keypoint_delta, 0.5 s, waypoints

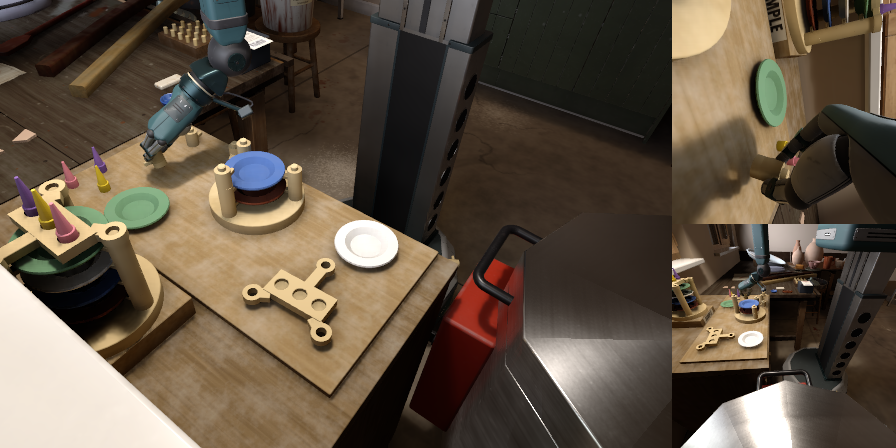R -320 514 709, -55 81 21, -42 -5 -91, 11, tips 15 28 125, 15 64 126, 7 45 65. Camera 1294, 4 70 72, 100 -5 0

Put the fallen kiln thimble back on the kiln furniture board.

R531539500433447483450449501t500509498i501492498m500500500
